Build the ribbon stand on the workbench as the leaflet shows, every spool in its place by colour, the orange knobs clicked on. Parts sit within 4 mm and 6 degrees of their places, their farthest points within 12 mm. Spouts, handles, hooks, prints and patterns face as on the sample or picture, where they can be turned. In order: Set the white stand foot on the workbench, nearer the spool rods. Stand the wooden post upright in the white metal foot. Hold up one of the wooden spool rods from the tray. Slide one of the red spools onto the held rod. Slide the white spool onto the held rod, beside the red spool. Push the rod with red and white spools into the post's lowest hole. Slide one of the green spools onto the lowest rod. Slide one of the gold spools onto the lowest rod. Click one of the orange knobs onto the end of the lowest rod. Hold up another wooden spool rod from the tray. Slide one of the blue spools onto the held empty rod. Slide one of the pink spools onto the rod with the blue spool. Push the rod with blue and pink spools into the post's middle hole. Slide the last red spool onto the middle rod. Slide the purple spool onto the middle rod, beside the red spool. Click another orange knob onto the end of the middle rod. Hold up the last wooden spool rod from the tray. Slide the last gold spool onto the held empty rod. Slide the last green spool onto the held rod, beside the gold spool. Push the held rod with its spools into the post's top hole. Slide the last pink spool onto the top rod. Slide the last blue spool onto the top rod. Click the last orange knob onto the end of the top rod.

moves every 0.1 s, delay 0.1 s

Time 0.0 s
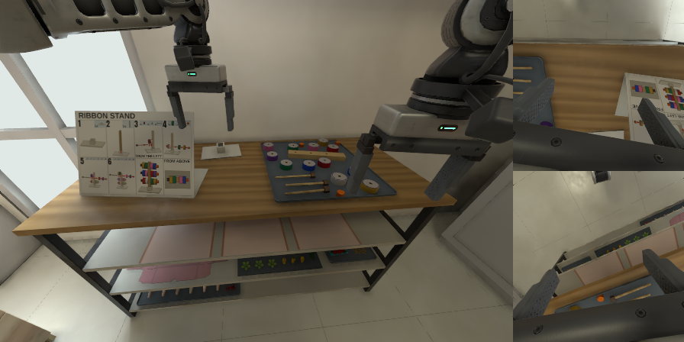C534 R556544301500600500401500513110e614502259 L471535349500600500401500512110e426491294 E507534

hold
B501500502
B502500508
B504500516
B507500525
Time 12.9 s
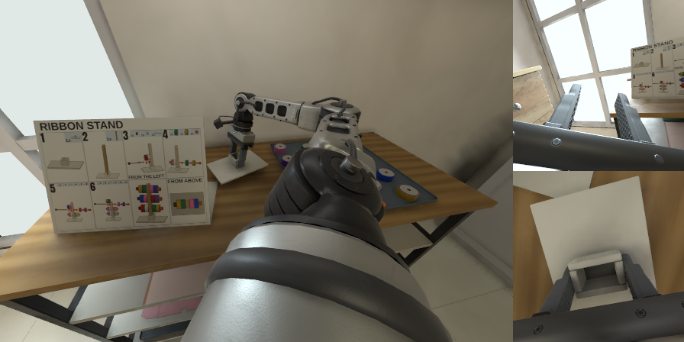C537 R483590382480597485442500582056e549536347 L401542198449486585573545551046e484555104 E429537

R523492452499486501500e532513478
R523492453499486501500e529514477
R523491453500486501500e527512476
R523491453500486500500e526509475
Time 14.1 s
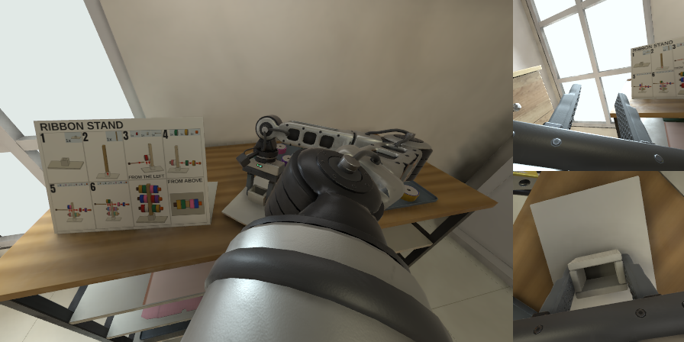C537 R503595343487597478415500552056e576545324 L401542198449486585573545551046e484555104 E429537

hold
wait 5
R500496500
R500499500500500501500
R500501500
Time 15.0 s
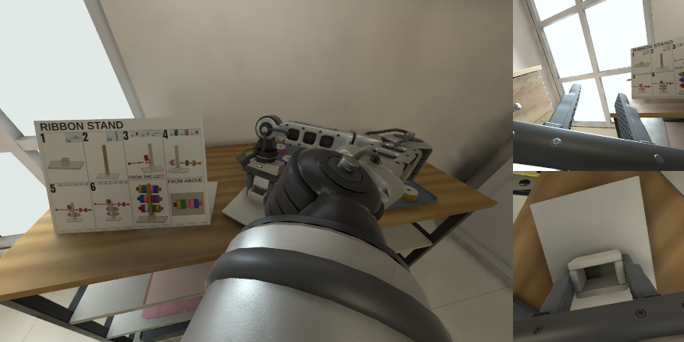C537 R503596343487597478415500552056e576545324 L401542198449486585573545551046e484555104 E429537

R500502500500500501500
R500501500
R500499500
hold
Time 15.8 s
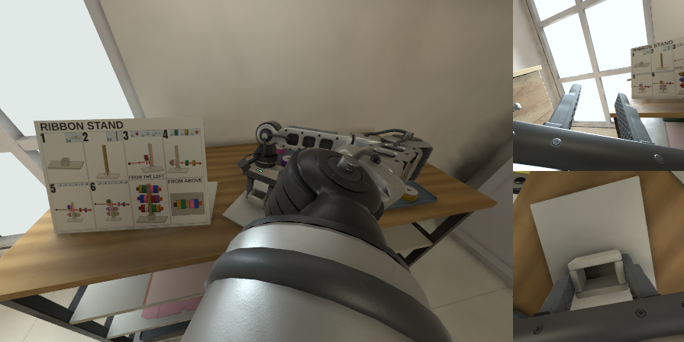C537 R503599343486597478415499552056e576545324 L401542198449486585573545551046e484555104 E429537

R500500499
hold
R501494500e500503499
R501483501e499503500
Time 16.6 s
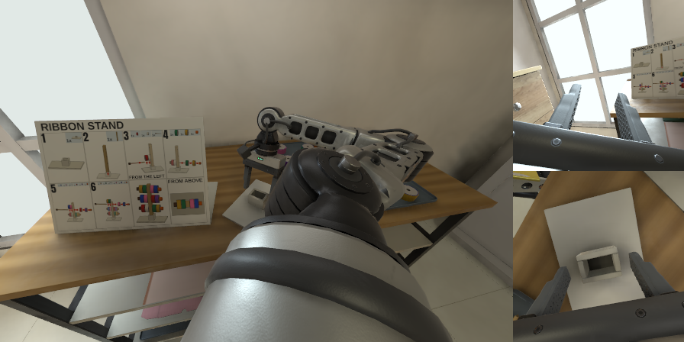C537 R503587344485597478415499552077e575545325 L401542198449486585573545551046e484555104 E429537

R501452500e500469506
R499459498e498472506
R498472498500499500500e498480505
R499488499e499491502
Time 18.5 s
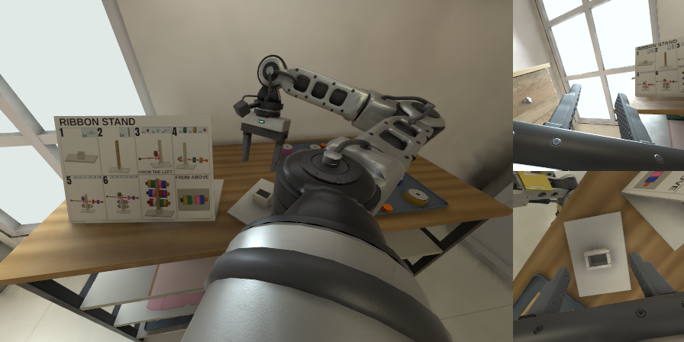C537 R503564344486597479415499552077e575531327 L401542198449486585573545551046e481555105 E429537

B479499556
L500499499 B476499563
B474498570
R500500500 B472498574
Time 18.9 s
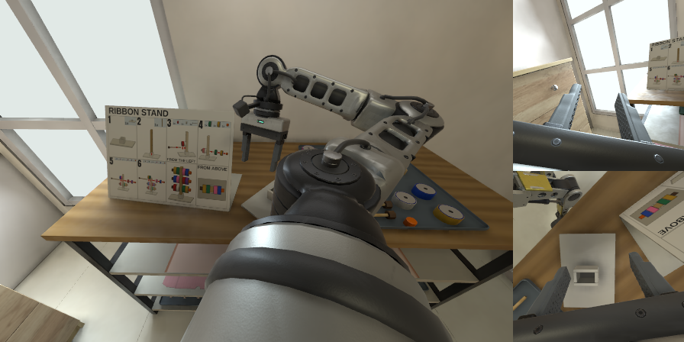C537 R503564344486597479415499552077e576531327 L401542197449486585573545551046e480555106 E429537

B471498578
B470498580
B470498582
R500500500 L501500500 B470498581
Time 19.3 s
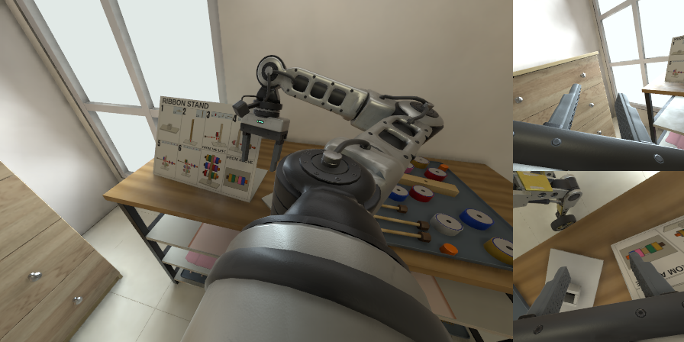C537 R503564344486597479415499552077e574531328 L401542197449486585573545551046e484555104 E429537

B471498580
B472498577
B473498573
B474498567
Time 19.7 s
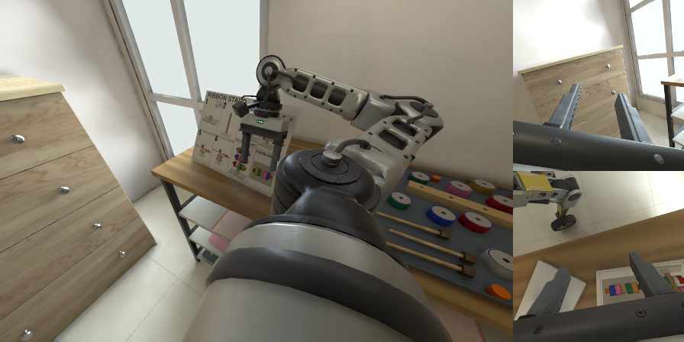C537 R503564344486597479415499552077e576531327 L401542197449486585573545551046e480555106 E429537

B477498561
L499500501 B480499554
B483499545
R500500500 B487500536
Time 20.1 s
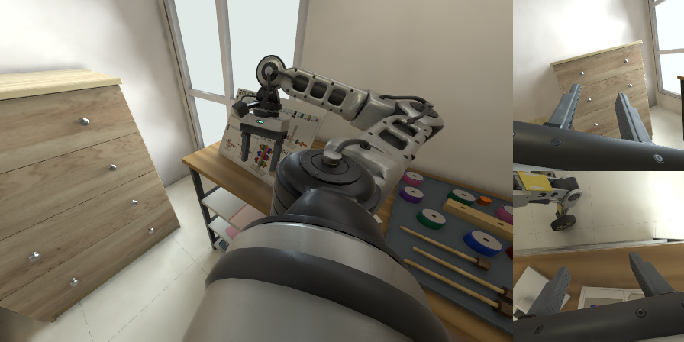C537 R503564344486597478415499552077e575531328 L401542197449486585573545551046e482555105 E429537

R501500500 L500500501 B490500527
B494500517
R501500500 L500500501
B495500494
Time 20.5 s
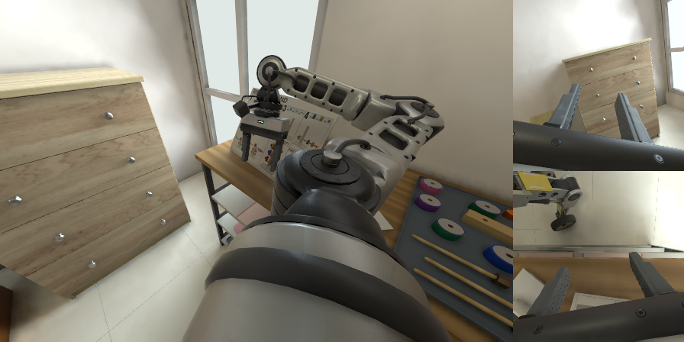C537 R503564344486597479415499552077e574531328 L401542198449486585573545551046e484555105 E429537

B485500482
B474501469
R503499500 L502499500 B463501457
L500500501 B455502446
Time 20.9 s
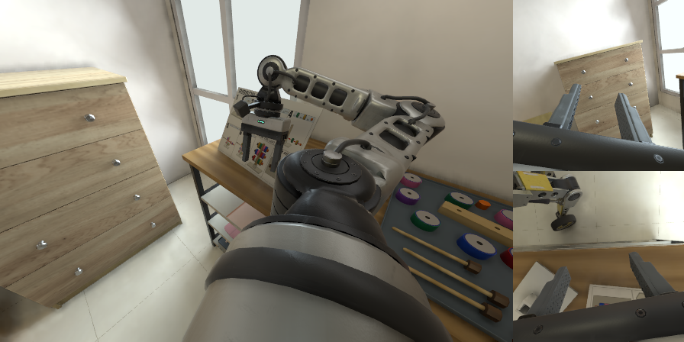C537 R503564344486597479415499552077e575531328 L401542198449486585573545551046e484555104 E429537

R502500500 B447503438
B442504431
B438504426
L500500500 B436505423
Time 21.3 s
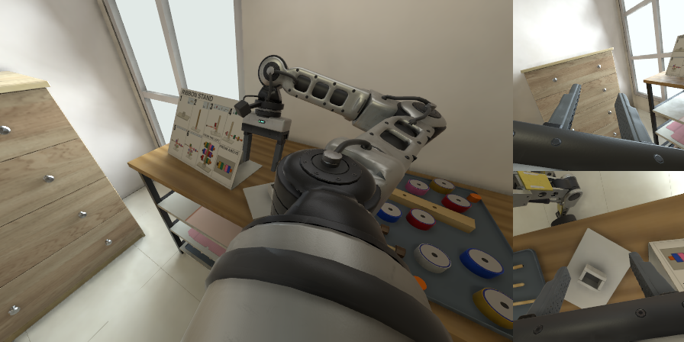C537 R504564344486597478415499552077e575531328 L401542198449486585573545551046e484555104 E429537

B436505422
B438505424
B441504429
L500500500 B446503436
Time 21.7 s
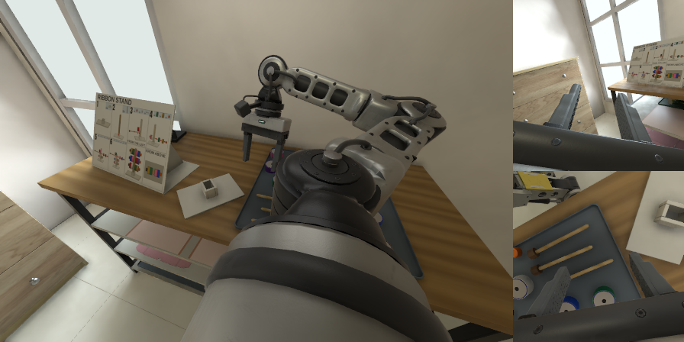C537 R503564344485597478415499552077e575531328 L401542198449486585573545551046e483555104 E429537

B453502444
B462502453
L499501499 B472501465
R498500500 B482501477
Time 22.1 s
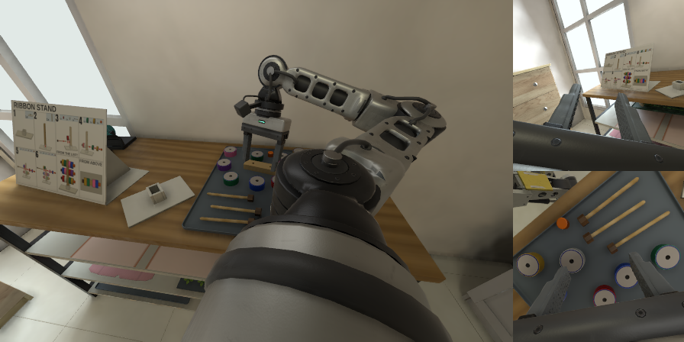C537 R503564344485597479415498552077e575531328 L401542198449485585573545552046e483555105 E429537

B492500490
R498500500 L499500499 B500500491
B505500481
B507500464
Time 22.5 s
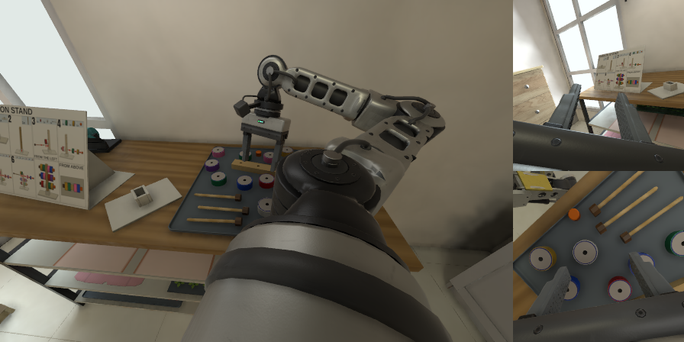C537 R503564344486597479415499552077e574531328 L401542198449486585573545551046e485555104 E429537

R501500500 L500500501 B509499450
B511499439
B512499432
R501500500 L500500501 B513499428
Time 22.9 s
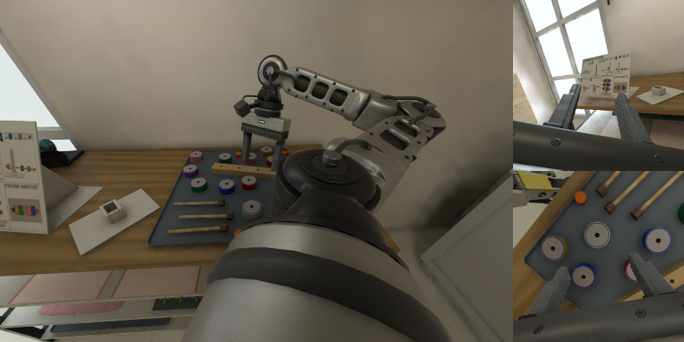C537 R503564344486597479415499552077e575531328 L401542198449486585573545551046e484555104 E429537

L500500501 B513499429
B512499433
B511499440
R500500500 B509500451
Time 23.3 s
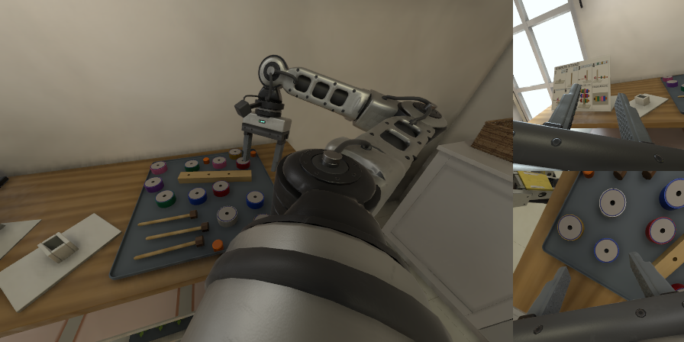C537 R504564344486597479415499552077e575531328 L401542198449486585573545551046e483555104 E429537

R499500500 L500500499 B506500465
B503500480
L501500499
R499500500 L501500499
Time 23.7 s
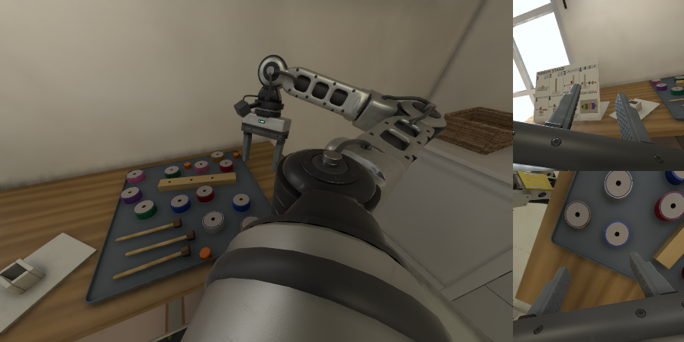C537 R503564344485597479415499552077e575531328 L401542198449486585573545551046e484555104 E429537

hold
hold
hold
E506500
E527503
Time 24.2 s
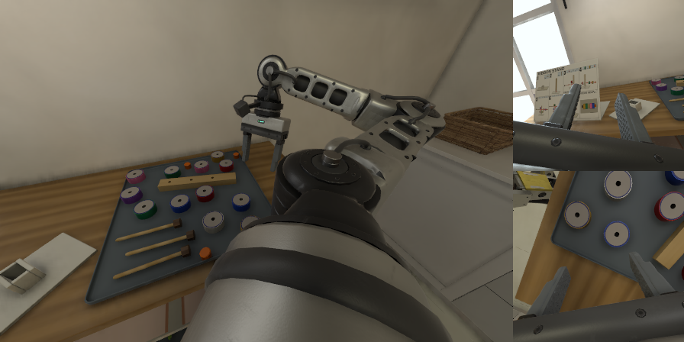C537 R503564344486597479415499552077e575531328 L401542198449486585573545551046e484555104 E429537

E560506
E594510
E619512
E629514
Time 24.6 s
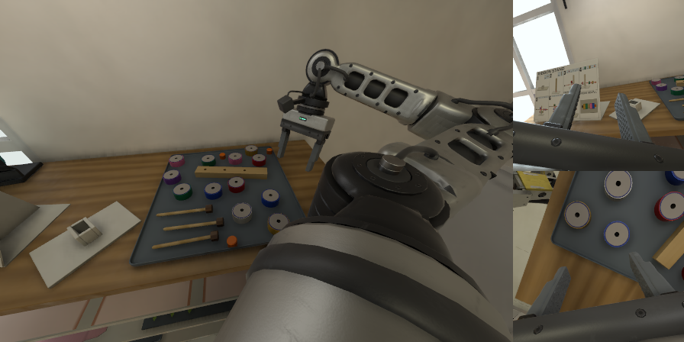C539 R541563338479597484436499577077e604530299 L397541233480486597586545525046e445554117 E448539

E622513
E600511
E565507
hold
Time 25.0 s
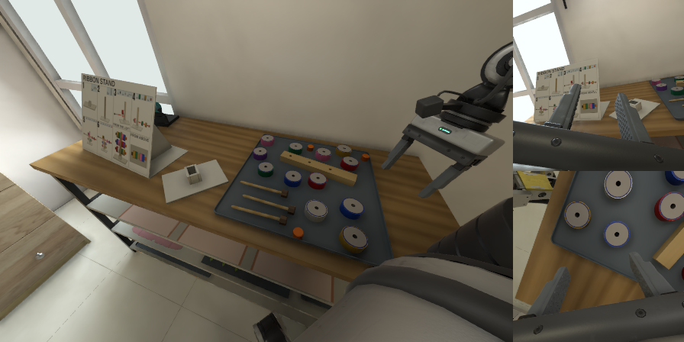C541 R586562309475597495477499597077e625529247 L411540279525486596588545484046e402553154 E475542

hold
hold
hold
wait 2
R496505512500505499488
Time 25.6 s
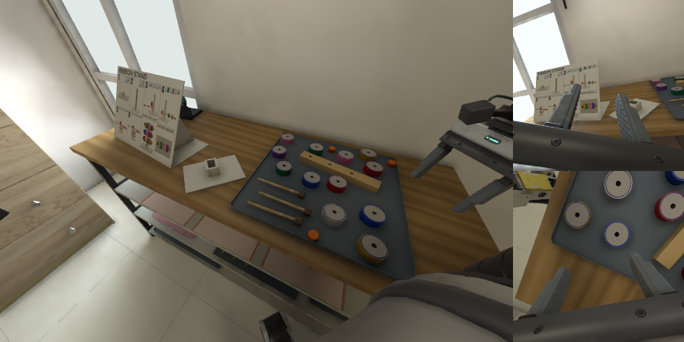C542 R590562305474597496481499598077e626529241 L413540283529486595587545480046e399553159 E477542

R491511524499510497500
R487516535498514495500
R485519541498517495500
R484520544499518495500
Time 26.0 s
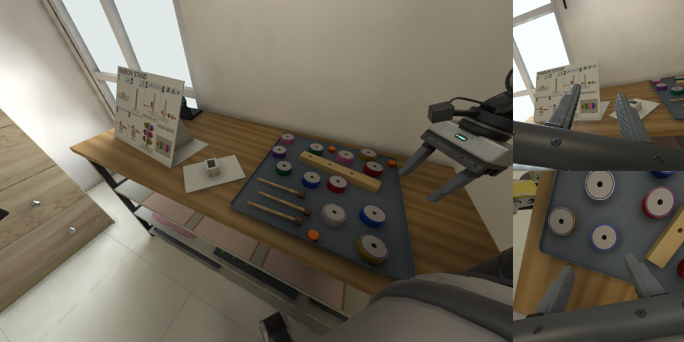C542 R587566314478598498494501600065e626527250 L413540283529486595587545480046e399553159 E477542

R484520545499519494500
R484520545499519494500
R484520545499519494500
R484520544499519495500
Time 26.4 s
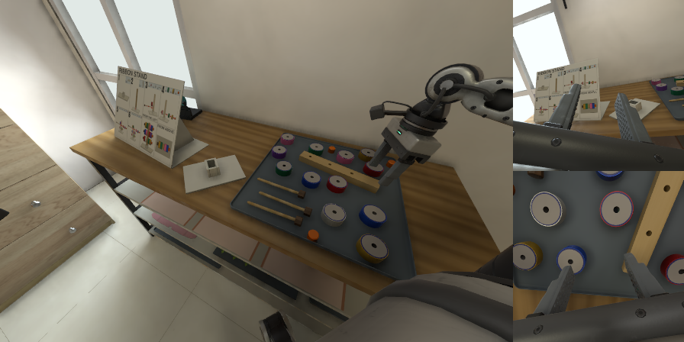C542 R580575333486599500521503598065e624526271 L413540283529486595587545480046e399553159 E477542

R484520544499519495500
R484520544499519494500
R484519543499518494500
R487516537500515495500e475506535
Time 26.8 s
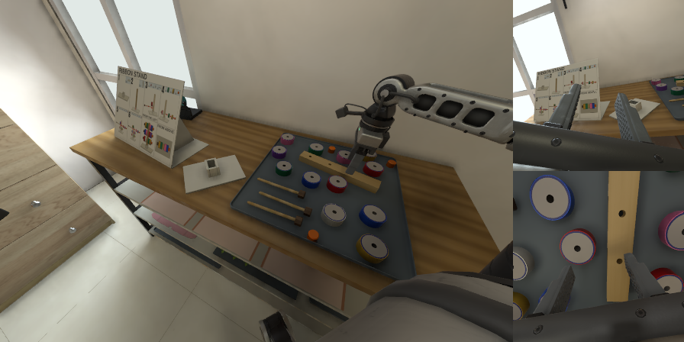C542 R573584352494600500548503588065e615530291 L413540283529486595587545480046e399553159 E477542

R490512529500512496500
R495506517500507498500
R498503506500503499500
hold
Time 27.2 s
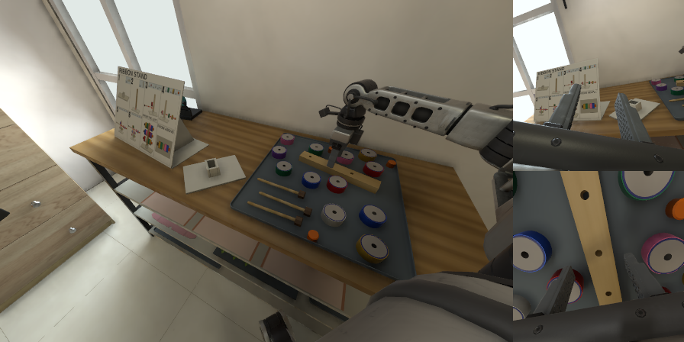C542 R568589364500600499562501578065e606533303 L413540283529486595587545480046e399553159 E477542

hold
R500505500
R500511500
R500516500
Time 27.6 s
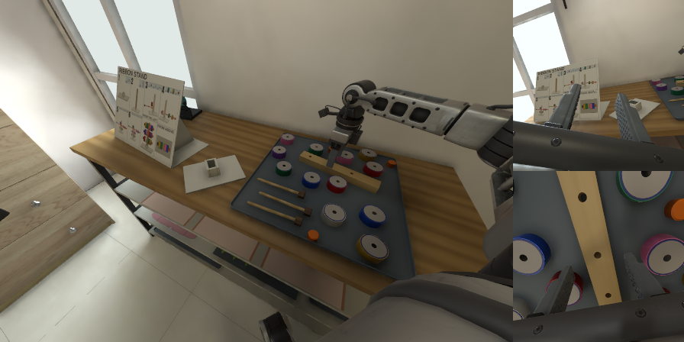C542 R568591364500600500563500578065e606533303 L413540283529486595587545480046e399553159 E477542

R500518500
R500517500
R500513500
R499507500
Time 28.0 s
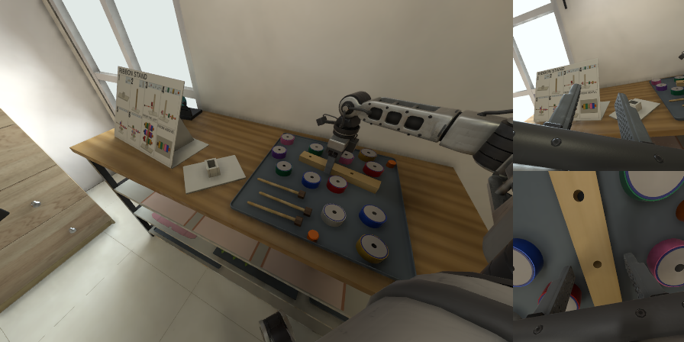C542 R568597364500600500563500578065e605535303 L413540283529486595587545480046e399553159 E477542

hold
hold
R500500500500500500460
R500500500500500500460
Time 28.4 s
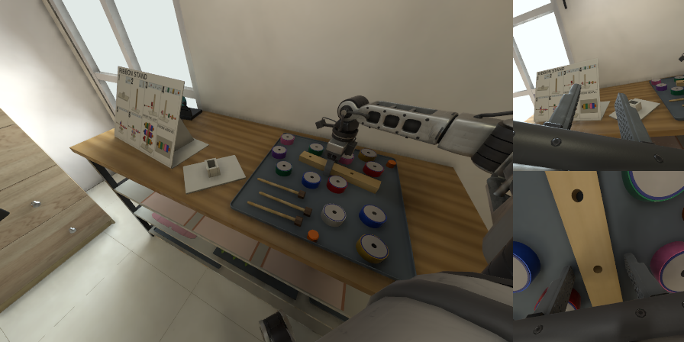C542 R568599364500600500563500578063e605535303 L413540283529486595587545480046e399553159 E477542

R500500500500500500460
R500500500500500500490
R500500500500500500490
R500500500500500500490
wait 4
R500490500
R498479500500499501500
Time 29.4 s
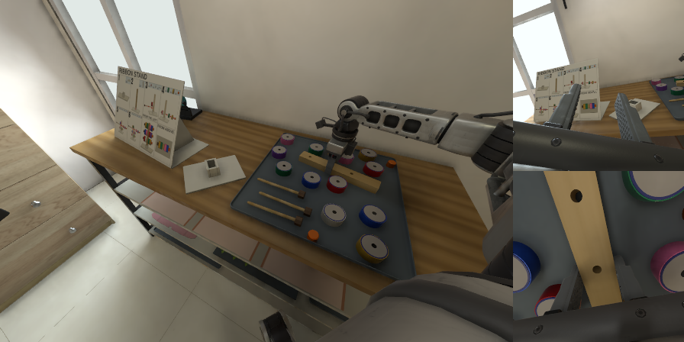C542 R568599364500600500563500578039e605535303 L413540283529486595587545480046e399553159 E477542

R492471500501498504500
R484469500501497507500
R473470500502494511500
R463473500502492515500
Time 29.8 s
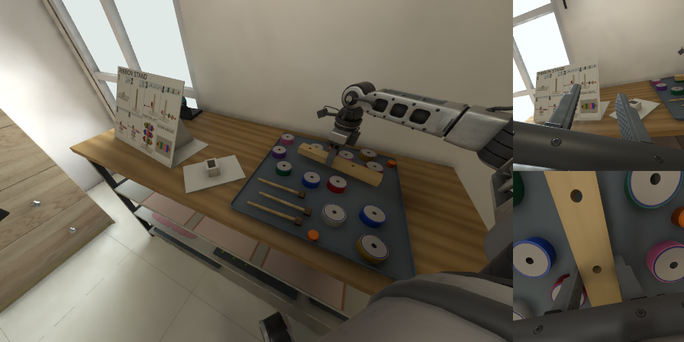C542 R563587364493600501560504580039e606533303 L413540283529486595587545480046e399553159 E477542

R459476500502491517500
R459477500503491517500
R459478500503491517500
R459479500502491517500
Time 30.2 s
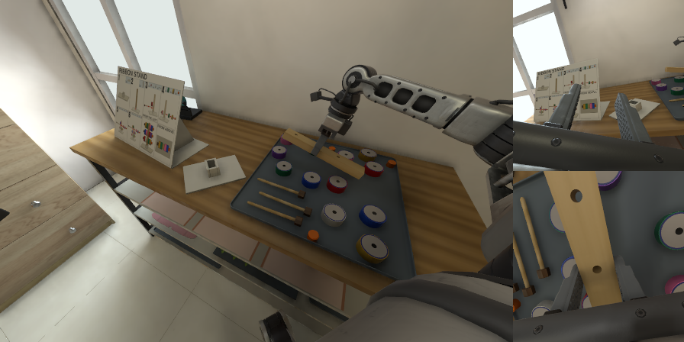C542 R546577364468595503547513587039e604533305 L413540283529486595587545480046e399553159 E477542

R459480499502492518500e494500506
R459480499503492518500e494499506
R459480499503491517500
R460481499503491517500
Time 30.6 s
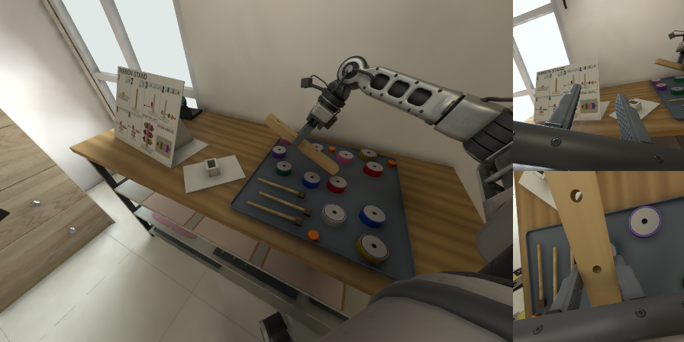C542 R530569364447585501533520592039e602533307 L413540283529486595587545480046e399553159 E477542

R460482499502491518500
R460482499502491518500
R460484498503491517500
R461485498503492517500
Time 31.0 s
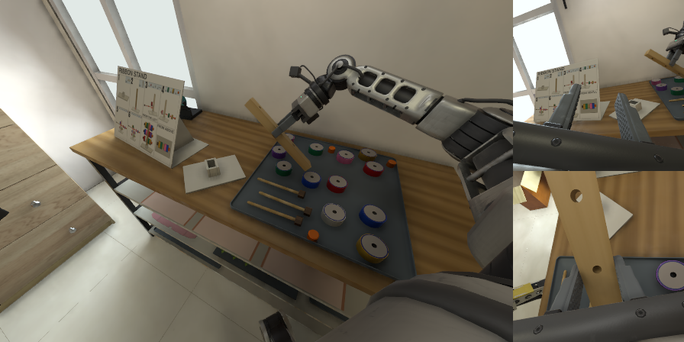C542 R513561364428569495514522596039e597535311 L413540283529486595587545480046e399553159 E477542

R461485498503492517500
R461485498502491517500
R461486498502491518500
R462487498503491518500
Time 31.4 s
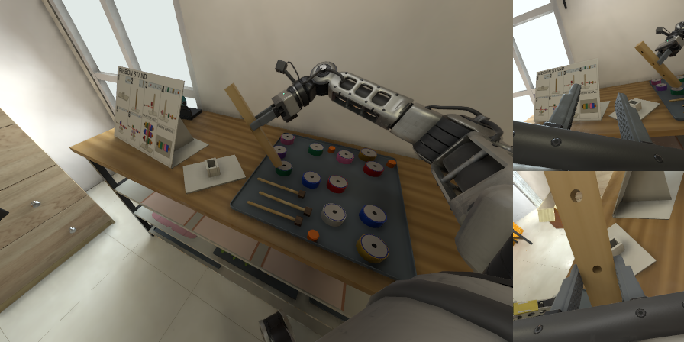C542 R496555363414549487496520598039e589540316 L413540283529486595587545480046e399553159 E477542

R463488498503492517500
R462488498503492517500
R462489497502491517500
R463491497502491517500
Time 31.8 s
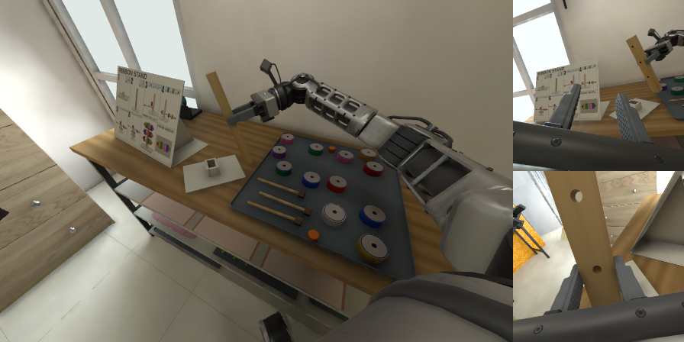C542 R479549362406526477479512597039e576547320 L413540283529486595587545480046e399553159 E477542

R467494498502492516500
R471498498502493514500
R480504498502496510500
R489508499501498506500
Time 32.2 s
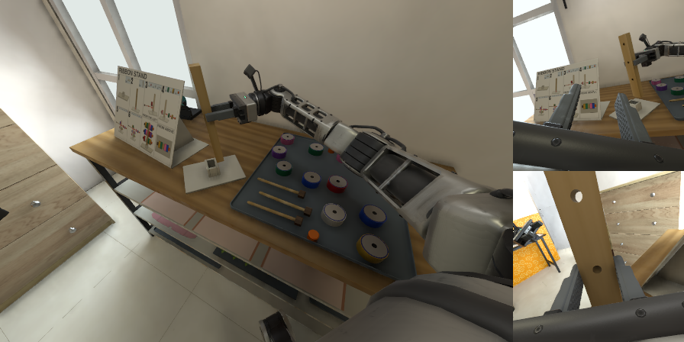C542 R465547361406505465465503594039e559552322 L413540283529486595587545480046e399553159 E477542

R496506500
hold
hold
hold
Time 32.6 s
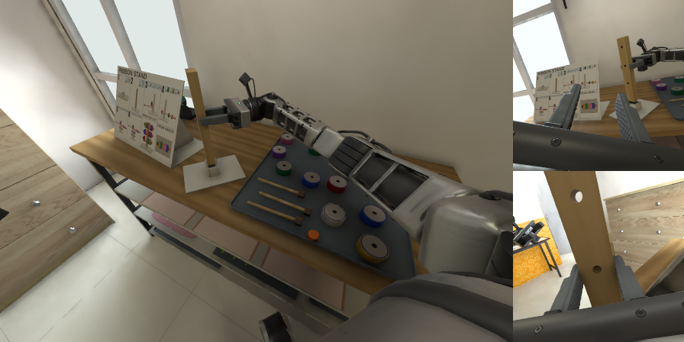C542 R462549361407500464464500593039e554554322 L413540283529486595587545480046e399553159 E477542

R500502501
R500505501
R500507501
R500509500
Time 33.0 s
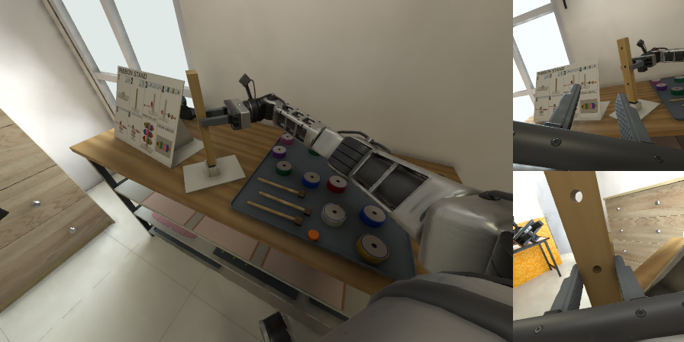C542 R462551361407500464464500593039e554555322 L413540283529486595587545480046e399553159 E477542

R499510500
R499512500
R500516501
R500521501499499499500
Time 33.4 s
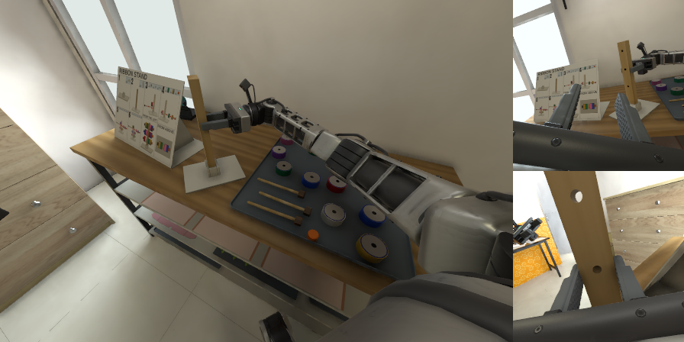C542 R462553361407499464464500593039e553556322 L413540283529485595587545480046e399553159 E477542

R499525501
R498529500500500497500
R497530500
R498527500
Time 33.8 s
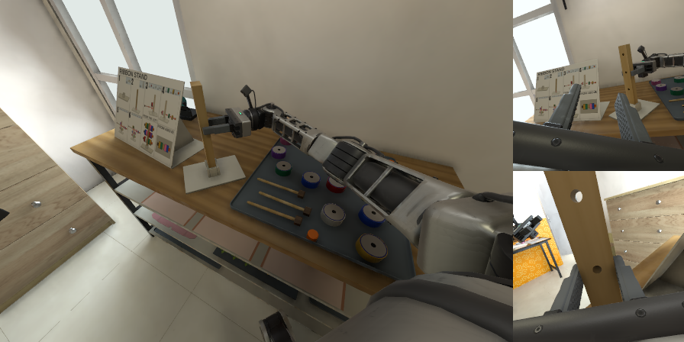C541 R462558362407498463463500593039e551557321 L413540283529485595587545480046e399553160 E477542

R498523500
hold
hold
hold
R498520500
